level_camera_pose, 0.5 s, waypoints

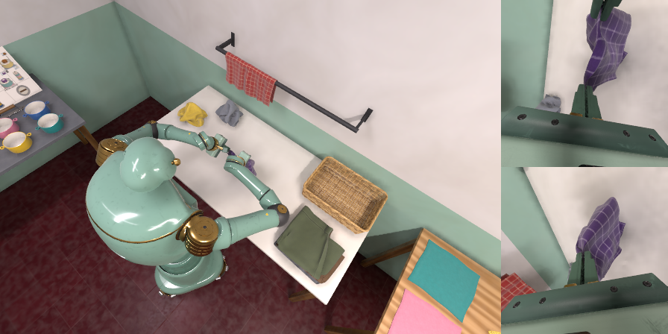R 35 1084 680, 26 77 58, -50 62 -60, 3. L -62 1087 756, 51 78 35, -51 61 -61, 2. Base. Camera 1288, 5 86 51, 100 -6 0
R509771420526577558450562440003 L484772439551578535449561439002 B500500500

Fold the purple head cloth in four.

R509771420526577558450562440004 L485772439551578535449561439003 B555597499
